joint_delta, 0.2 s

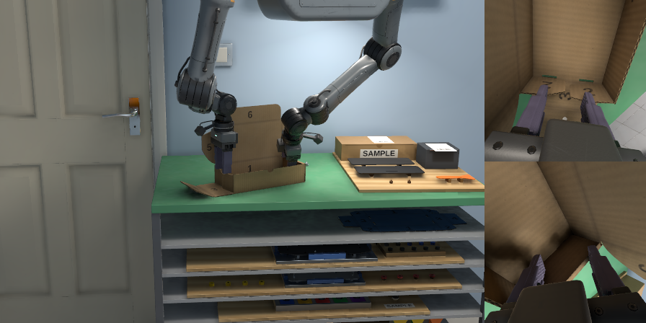R joints 35 26 -106 86 11 -72 16, 382 -123 905, 56 -21 -80, 78 -19 59, 65. L joints 4 13 -27 84 -57 -74 -6, 360 128 922, 1 0 -100, -100 -1 -1, 49. Torso joints 710. Base. Camera -1400 851 1442, 88 -40 -25, -41 -91 0

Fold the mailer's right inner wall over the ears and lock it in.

R490505521503483509497499 L478502526529486490516515 B500500500
